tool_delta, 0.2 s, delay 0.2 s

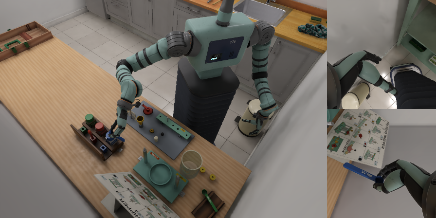R -202 723 448, -66 69 -29, 27 -14 -95, 17, tips 13 24 104, 18 54 105, 4 53 105. L 536 1018 683, -55 77 34, -53 -63 57, 81, tips 13 10 103, 18 -89 104, 3 -90 105. Base. Camera 1896, 2 78 63, 100 -2 0

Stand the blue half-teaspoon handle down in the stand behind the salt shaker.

R482428567475481482485t501510497i499494498m500497499 L500500500t500500500i500500500m500500500 B500500500
